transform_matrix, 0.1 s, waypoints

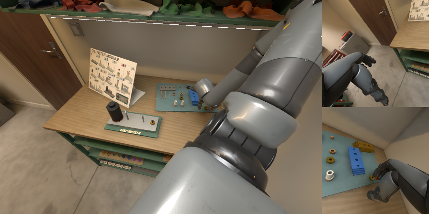R 249 -600 89, 0 0 -100, -6 -100 0, 46, tips 17 15 123, 26 78 124, 6 78 125, -13 40 67. L 542 272 255, 0 0 -100, -100 0 0, 96, tips 17 13 122, 29 -106 123, 6 -107 125, -18 -107 121. Base. Head -48 48. Camera 103 -59 623, 45 -50 -74, -74 -67 0
right matrix: 0.998 -0.062 0.002 0.249 -0.062 -0.998 0.004 -0.600 0.001 -0.004 -1.000 0.089; gripper: 0.046; thumb: 0.017 0.015 0.123; index: 0.026 0.078 0.124; middle: 0.006 0.078 0.125; ring: -0.013 0.040 0.067
left matrix: 0.000 -1.000 -0.001 0.542 -1.000 0.000 -0.001 0.272 0.001 0.001 -1.000 0.255; gripper: 0.096; thumb: 0.017 0.013 0.122; index: 0.029 -0.106 0.123; middle: 0.006 -0.107 0.125; ring: -0.018 -0.107 0.121
base: 0.000 0.000 0.000
head: -0.839 0.839

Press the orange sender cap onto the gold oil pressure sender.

right matrix: 1.000 0.016 0.004 0.204 0.016 -1.000 0.002 -0.673 0.004 -0.002 -1.000 0.077; gripper: 0.045; middle: 0.006 0.077 0.125; ring: -0.013 0.041 0.066
left matrix: 0.000 -1.000 -0.001 0.542 -1.000 0.000 0.000 0.272 0.000 0.001 -1.000 0.254
base: 0.000 0.000 -0.001
head: -0.832 0.839
